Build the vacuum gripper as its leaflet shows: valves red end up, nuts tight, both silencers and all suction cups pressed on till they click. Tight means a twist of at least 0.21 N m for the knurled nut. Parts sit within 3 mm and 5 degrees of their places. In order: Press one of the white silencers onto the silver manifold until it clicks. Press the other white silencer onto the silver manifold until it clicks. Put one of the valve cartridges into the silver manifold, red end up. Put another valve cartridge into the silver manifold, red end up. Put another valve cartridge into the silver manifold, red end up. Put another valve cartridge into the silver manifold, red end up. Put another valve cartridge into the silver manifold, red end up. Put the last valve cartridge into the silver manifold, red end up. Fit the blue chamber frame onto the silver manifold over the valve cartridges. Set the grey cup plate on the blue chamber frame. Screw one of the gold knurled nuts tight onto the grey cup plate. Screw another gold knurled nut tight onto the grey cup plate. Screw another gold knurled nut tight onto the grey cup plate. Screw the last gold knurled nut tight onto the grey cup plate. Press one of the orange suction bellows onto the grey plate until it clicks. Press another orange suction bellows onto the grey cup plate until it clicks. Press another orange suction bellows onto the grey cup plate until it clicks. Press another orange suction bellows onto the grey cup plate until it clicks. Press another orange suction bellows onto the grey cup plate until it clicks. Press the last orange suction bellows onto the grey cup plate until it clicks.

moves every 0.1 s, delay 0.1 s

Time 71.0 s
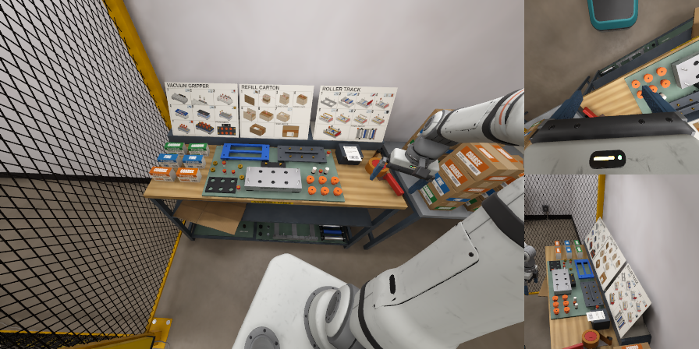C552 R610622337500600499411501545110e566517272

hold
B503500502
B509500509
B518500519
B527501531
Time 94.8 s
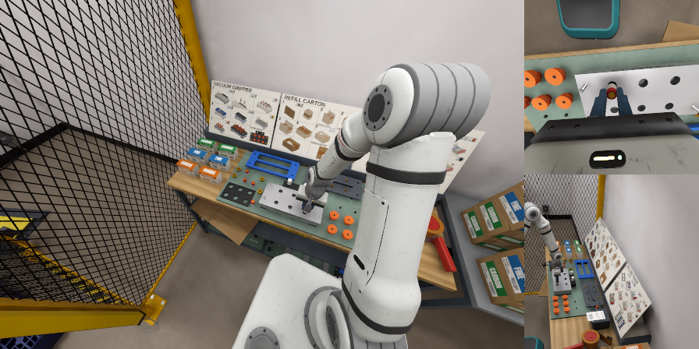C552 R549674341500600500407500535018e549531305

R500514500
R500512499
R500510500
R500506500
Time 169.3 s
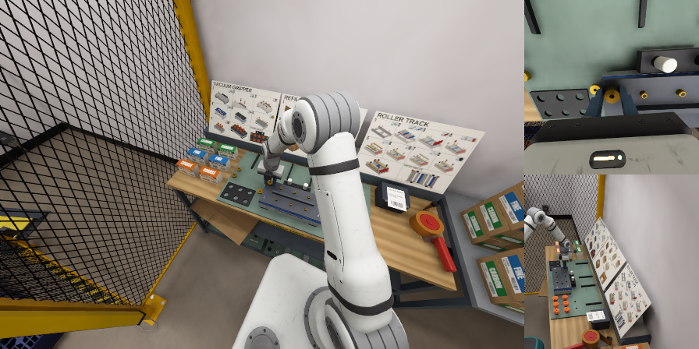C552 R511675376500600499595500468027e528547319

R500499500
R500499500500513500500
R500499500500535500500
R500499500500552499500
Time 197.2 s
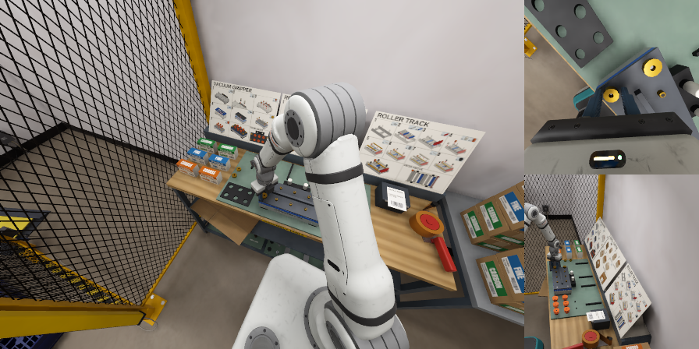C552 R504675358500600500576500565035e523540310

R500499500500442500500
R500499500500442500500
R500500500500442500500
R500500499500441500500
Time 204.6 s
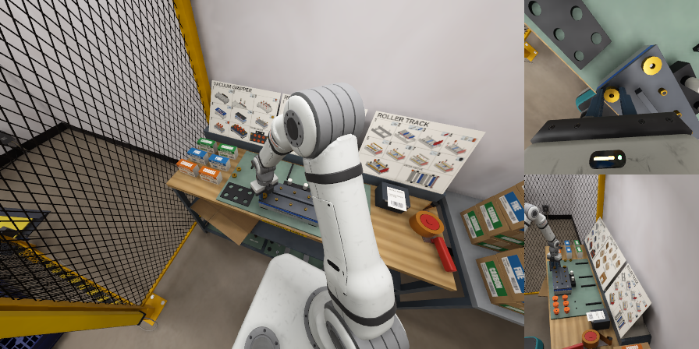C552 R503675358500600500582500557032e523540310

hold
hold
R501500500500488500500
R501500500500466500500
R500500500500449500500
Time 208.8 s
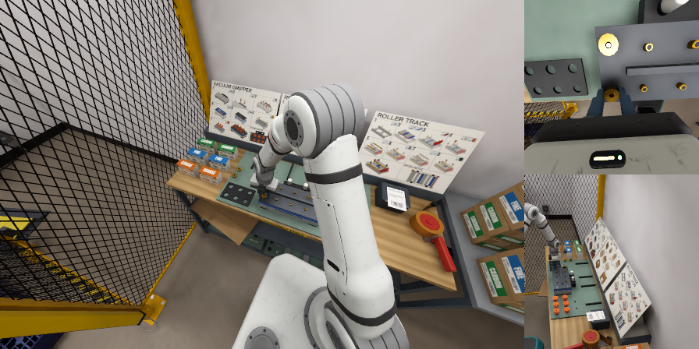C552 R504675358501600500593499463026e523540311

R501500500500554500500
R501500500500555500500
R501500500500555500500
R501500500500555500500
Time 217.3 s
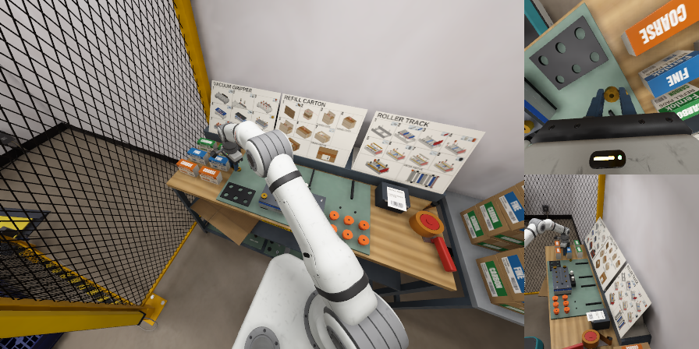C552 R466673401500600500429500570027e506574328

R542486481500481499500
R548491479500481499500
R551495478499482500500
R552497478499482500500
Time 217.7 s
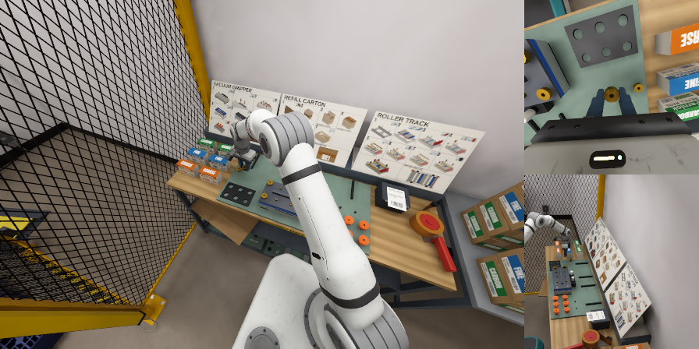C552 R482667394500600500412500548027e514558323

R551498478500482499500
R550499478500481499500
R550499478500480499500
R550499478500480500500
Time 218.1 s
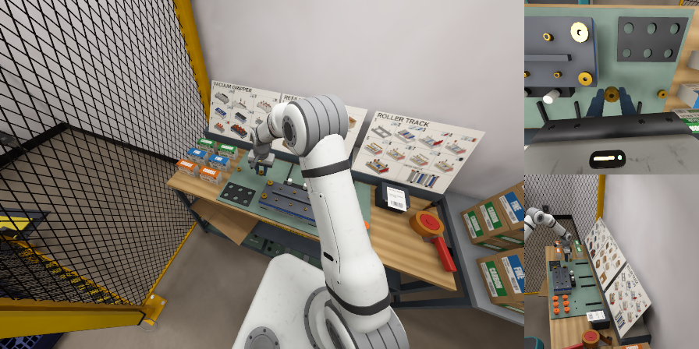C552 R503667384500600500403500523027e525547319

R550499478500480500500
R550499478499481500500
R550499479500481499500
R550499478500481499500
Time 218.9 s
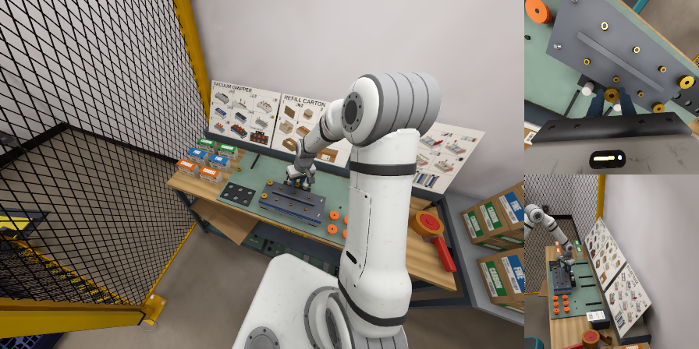C552 R544666366500600500405500469027e547535310

R550502478500483499500
R542503482499482499500
R531504487499482499500
R518504492500485499500
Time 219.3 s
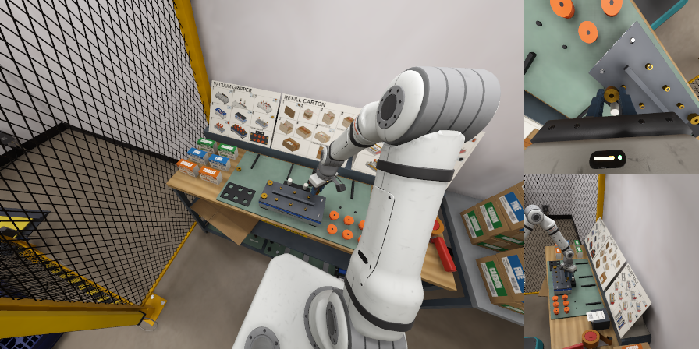C552 R564667358500600500415500448027e557532306

R507504496500490500500
R502502499500495500500
hold
hold
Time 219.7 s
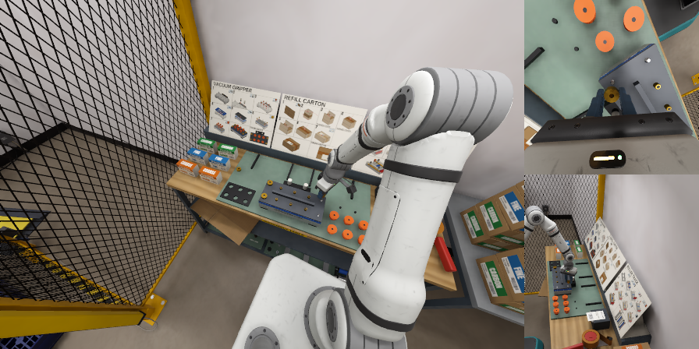C552 R568669356500600499424500435027e560533306

hold
R501504496
R503508493
R503511493
R502510496
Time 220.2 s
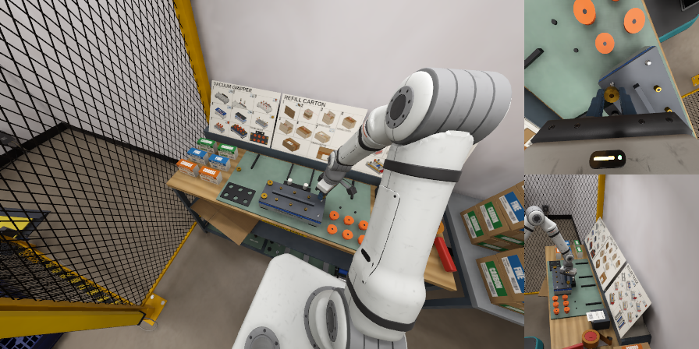C552 R569670354500600499424500435027e560533307

R501509497
R501508498500503500500
R500505500500521500500
R500502500500541500500
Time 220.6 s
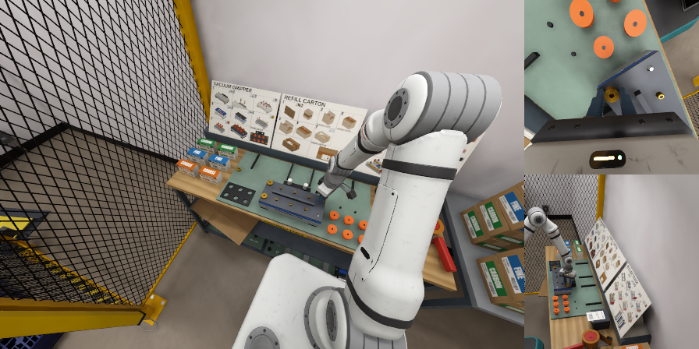C552 R570674353500600500423500436027e561535309

R500501500500552500500
R500501500500554500500
R500501500500554500500
R500501500500554500500
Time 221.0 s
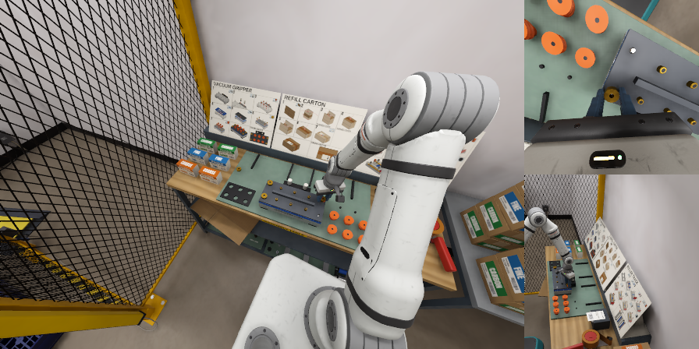C552 R570674353500600500400500495027e561535309

R500501500500554500500
R500501500500555500500
R500501500500555500500
R500501500500554500500
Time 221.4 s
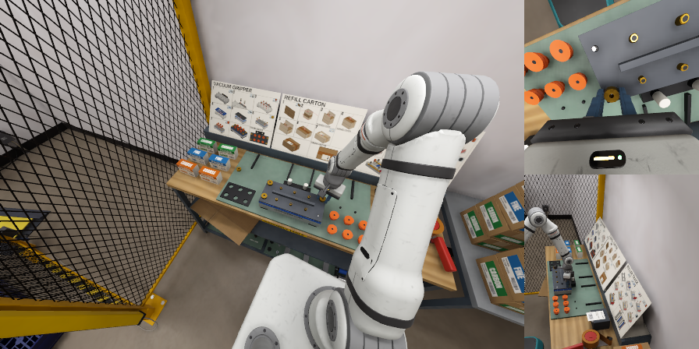C552 R569674353500600500424500565027e561535309

R501501500500554500500
R501501500500554500500
R501501500500555500500
R501501500500555500500
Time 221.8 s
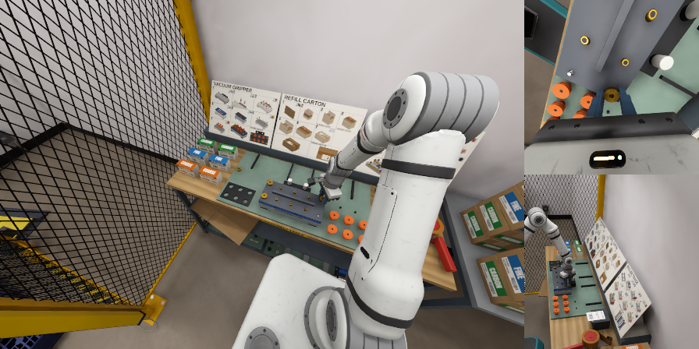C552 R570674353500600500490500599027e562535309

R501501500500555500500
R501501500500554500500
R501501500500554500500
R501501500500554500500
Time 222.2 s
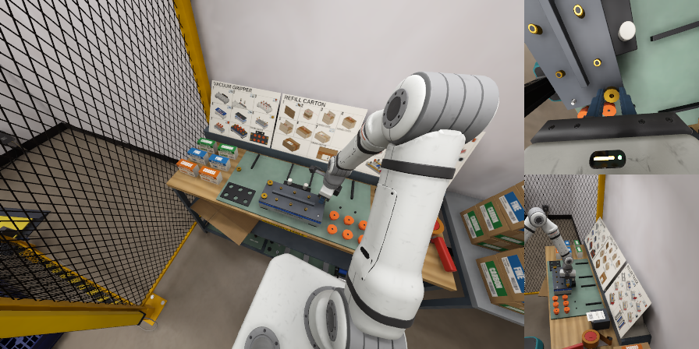C552 R570674353500600500562500579027e561535309

R501501500500555500500
R501501500500551500500
R501501500500533500500
R501501500500514500500
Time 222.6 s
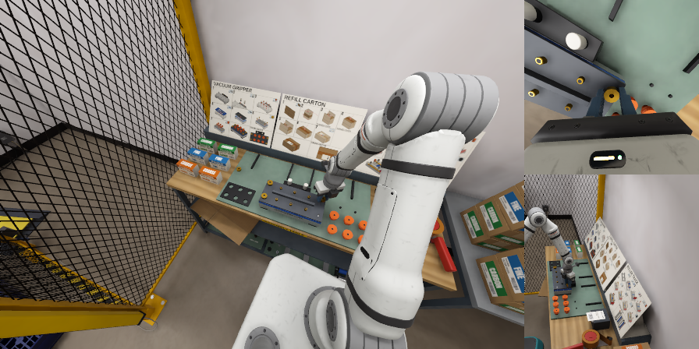C552 R570675353500600500599500516027e561535310

hold
hold
R500501500500500500514
R500501500500500500508
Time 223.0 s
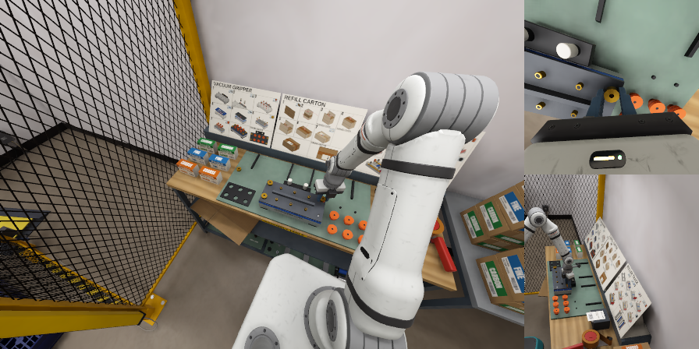C552 R570675353500600500600500504027e561535310

hold
hold
R500500500500496500500
R500499500500478500500
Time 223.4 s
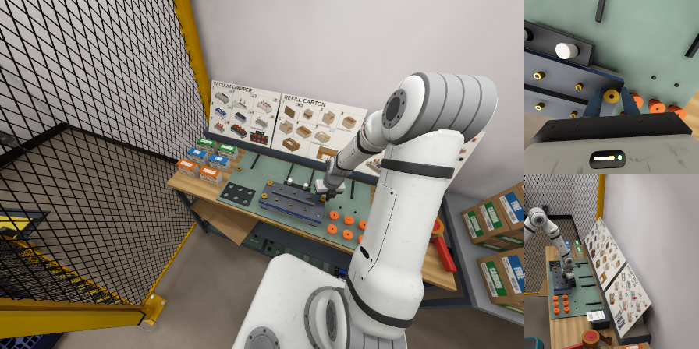C552 R569675353500600500600500504035e561535310

R500499500500457500500
R500499499500445500500
R500499499500443500500
R500499500500443500500
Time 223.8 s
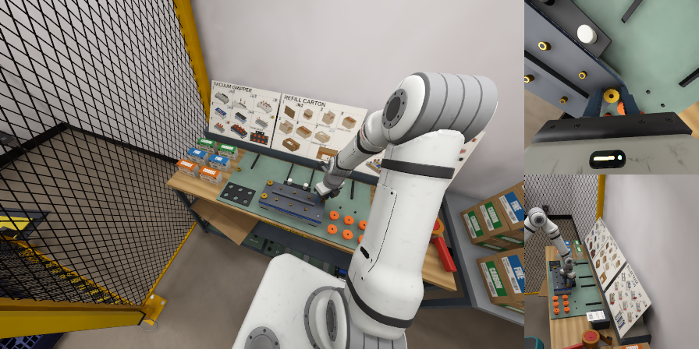C552 R569675353500600500586500552035e561535310

R500499500500443500500
R500499500500443500500
R500499500500443500500
R500500500500443500500
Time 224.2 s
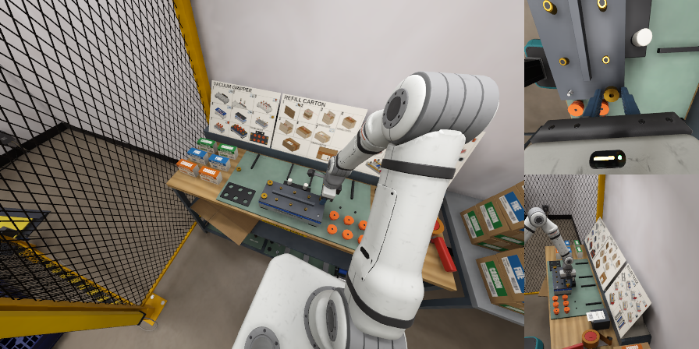C552 R569674353500600500522500598035e561535309

R500500500500443500500
R500500499499443500500
R500500500499443500500
R500500500500443500500
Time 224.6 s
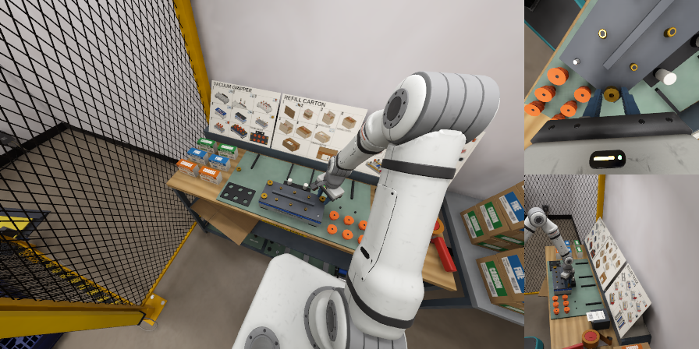C552 R570674353500600500445501583035e561535309

R500500500500443500500
R500500499500443500500
R500500500500443500500
R500500500500443500500
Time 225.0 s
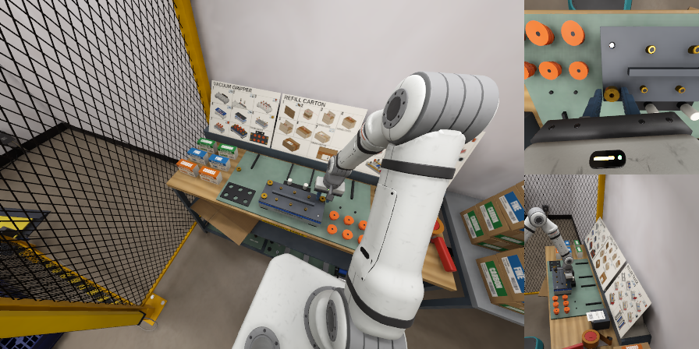C552 R569674353501600500402501517035e561535309

R500499500500443500500
R500499500500443500500
R500500500500443500500
R500500500500443500500
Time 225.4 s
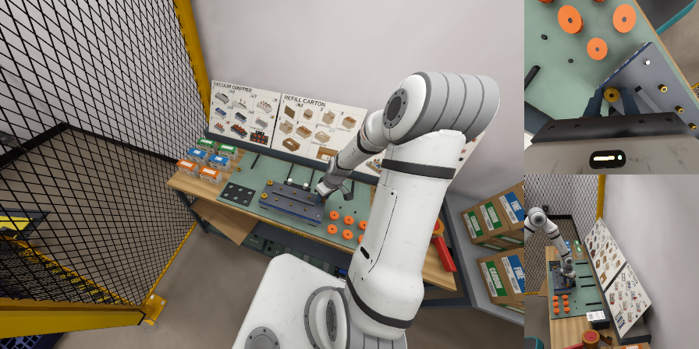C552 R569674353500600500419500441035e561535309

R500500500500443500500
R500500500500443500500
R500500500500443500500
R500500500500443500500
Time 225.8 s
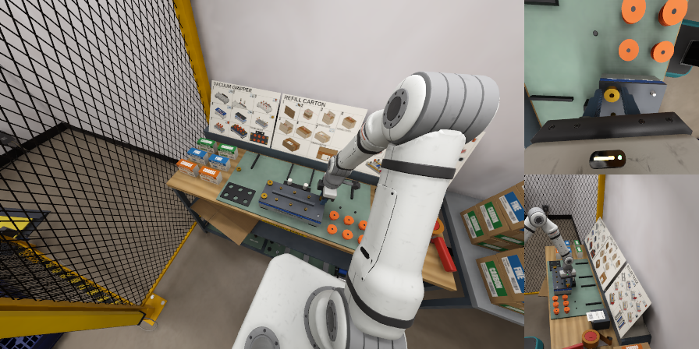C552 R570674353500600500487500401035e561535309

R500500500500443500500
R500500499500443500500
R500500500500446500500
R500499500500465500500
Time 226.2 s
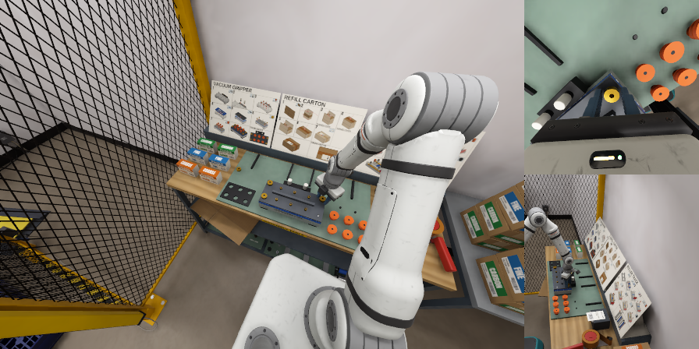C552 R570675353500600499563499422035e561535309

R500499500500486500500
hold
hold
hold
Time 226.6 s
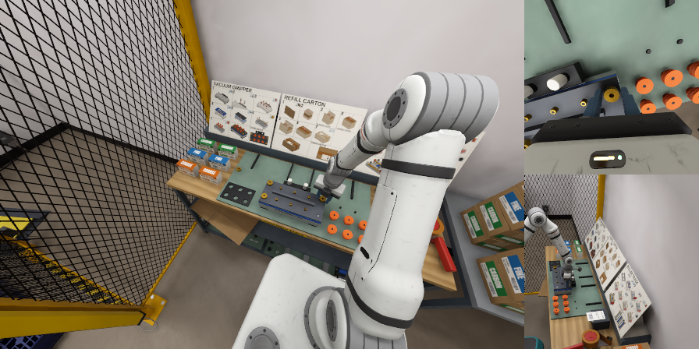C552 R570674353500600499584499445035e561535309

hold
hold
R500501500
hold
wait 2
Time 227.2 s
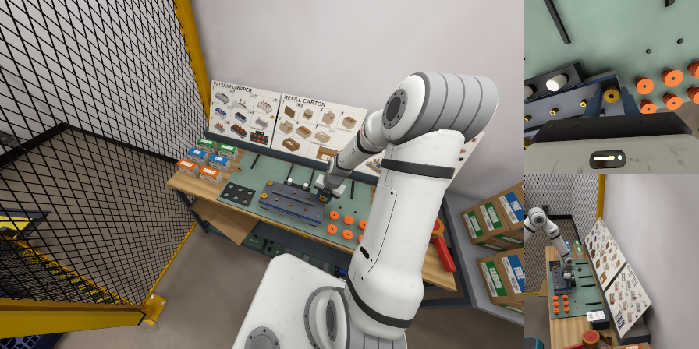C552 R570675353500600499584499445035e561535310

R500500499500500500465
hold
hold
R500499500
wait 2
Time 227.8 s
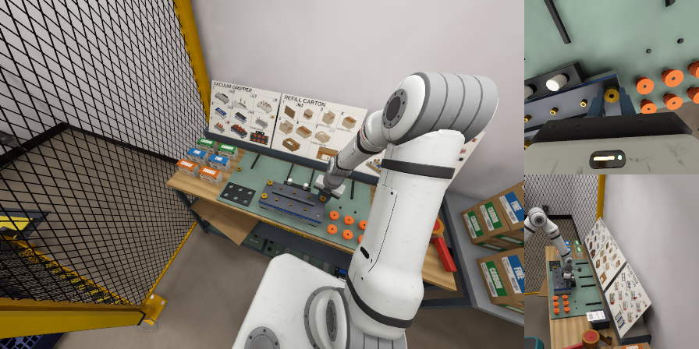C552 R570675353500600499584499445026e561535309

R500499500500504500500
R500499500500522500500
R500499500500543500500
R500499500500555500500
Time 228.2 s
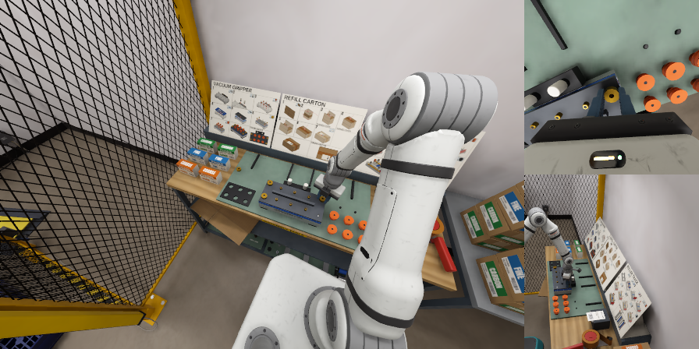C552 R569675353500600499571499430025e561535310

R500499500500557500500
R500499500500557500500
R500499500500557500500
R500499500500557500500
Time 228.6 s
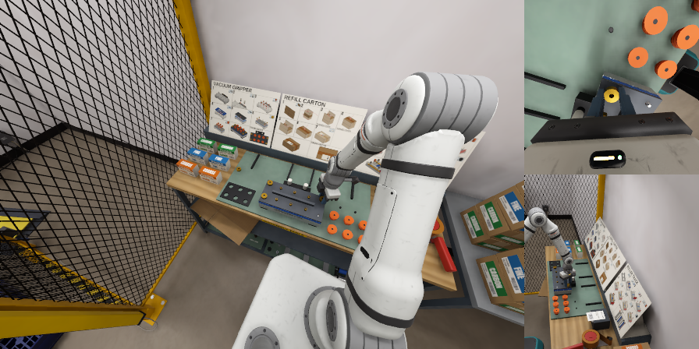C552 R569675353500600499498499400025e561535310

R500499500500557500500
R500499500500558500500
R500499500500558500500
R500499500500557500500
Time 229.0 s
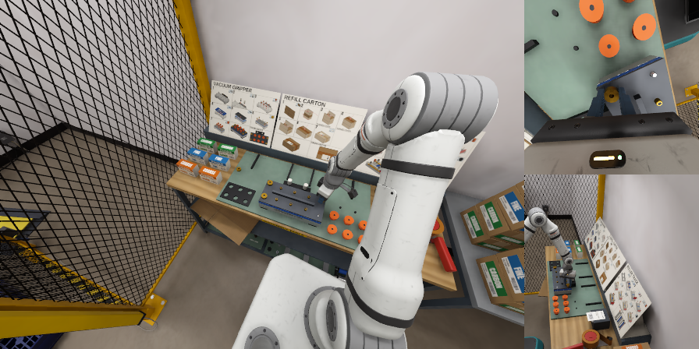C552 R569675353500600500426500433025e561535310

R500499500500557500500
R500499500500557500500
R500499500500557500500
R500499500500557500500
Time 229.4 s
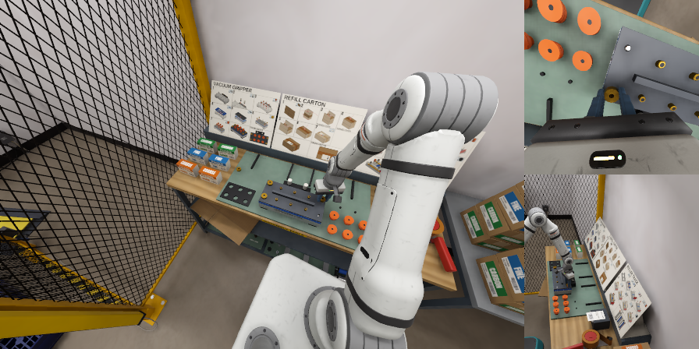C552 R569675353500600500400500496025e561535310

R500499500500558500500
R500499500500558500500
R500499500500557500500
R500499500500557500500
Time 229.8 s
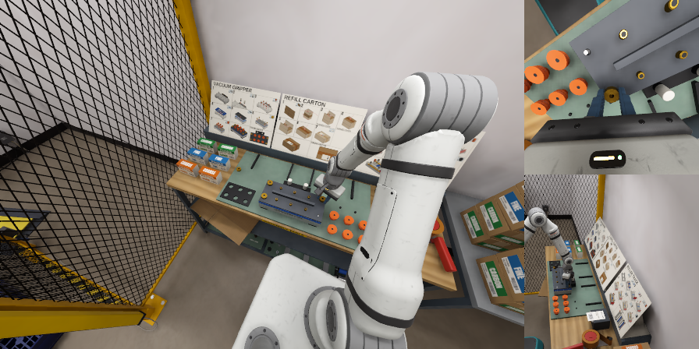C552 R569675353500600500436500577025e561535310

R500499500500557500500
R500499500500557500500
R500499500500558500500
R500499500500558500500
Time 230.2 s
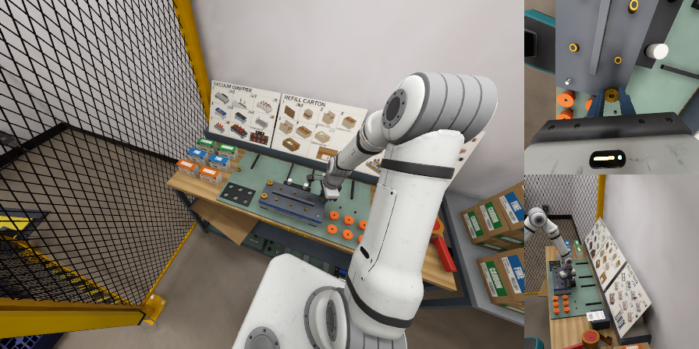C552 R569675353500600500512500599025e561535310

R500499500500557500500
R500499500500557500500
R500499500500557500500
R500499500500557500500
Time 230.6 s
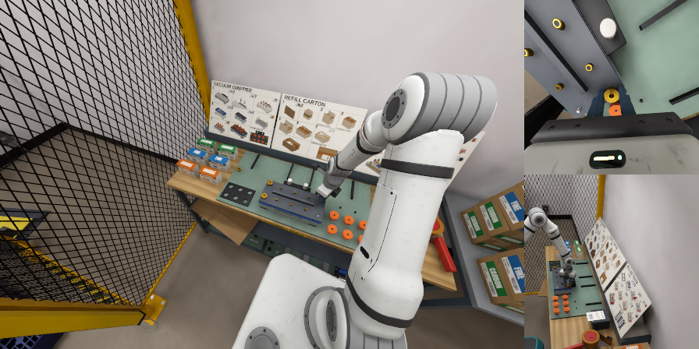C552 R569675353501600500580500560025e561535310

R500499500500554500500
R500499500500535500500
R500499500500514500500
hold
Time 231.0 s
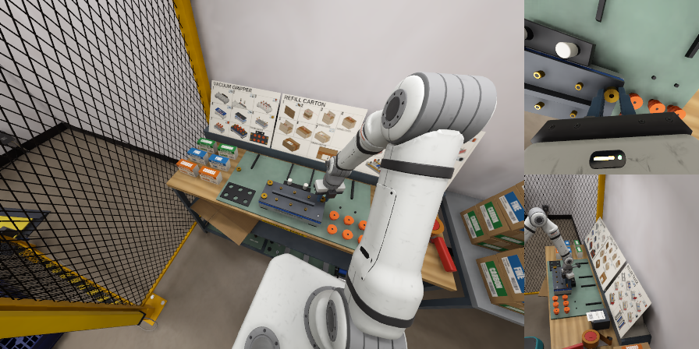C552 R569675353501600500600500503025e561536310

hold
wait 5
R500498500500500500515
R500498500500500500510
hold
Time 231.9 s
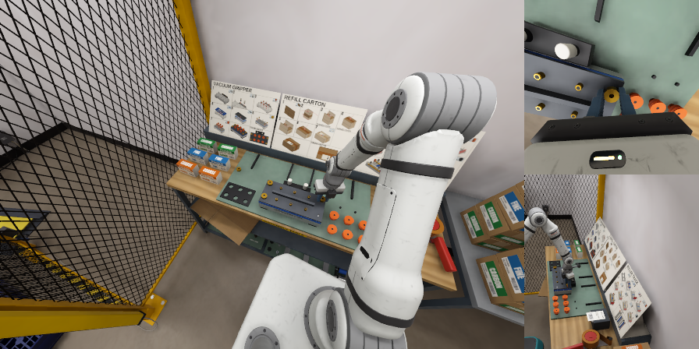C552 R569675353501600500600499503031e561536310

R500500499
R500501499500488500500
R500501499500466500500
R500500500500448500500
